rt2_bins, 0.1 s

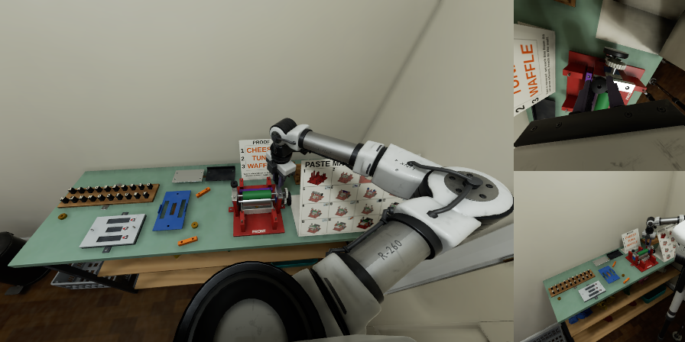R 666 -122 147, 1 -2 -100, -89 -45 0, 25. Base. Camera 249 -6 657, 68 -5 -73, -8 -100 0

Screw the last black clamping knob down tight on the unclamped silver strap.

0 128 128 128 126 128 137 162 128 128 128
